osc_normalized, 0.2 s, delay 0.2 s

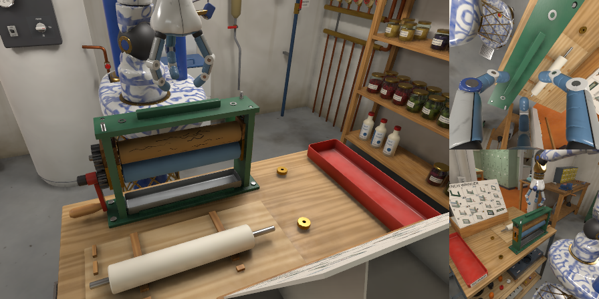R 430 20 312, 0 0 -100, 100 -1 0, 56, tips 0 -36 144, 31 18 144, -31 18 144. Base. Camera 987 -124 519, -77 34 -54, 39 92 2

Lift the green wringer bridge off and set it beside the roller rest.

[0.000, 0.000, 0.000, 0.000, 0.000, 0.000, -0.99, 0.000, -0.011, -0.004, 0.007, 0.002, -0.003, -0.007, 0.002, -0.003, 0.000, 0.000, 0.000]
